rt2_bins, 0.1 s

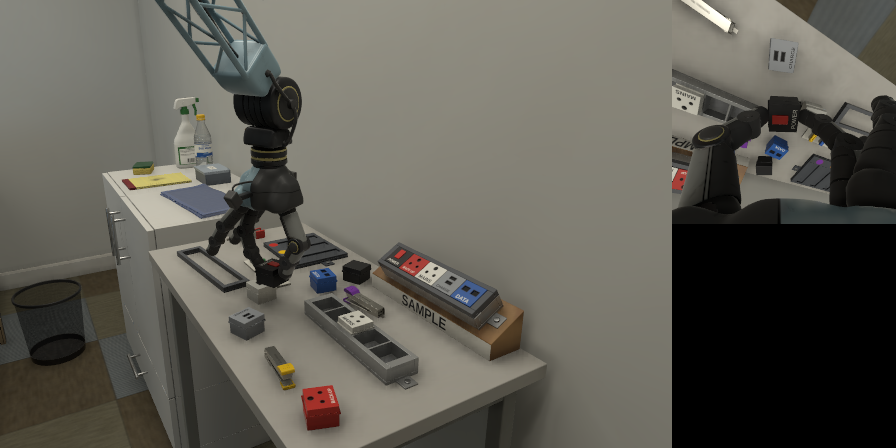R 758 -63 105, -1 4 -100, -25 97 4, 38, tips 0 -32 176, 30 115 164, 0 29 178, -30 119 162. Camera 288 -789 459, 62 72 -32, 76 -65 -1

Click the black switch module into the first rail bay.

0 135 121 129 129 128 155 217 128 128 128 128 128 128 128 128 128 128 128 128
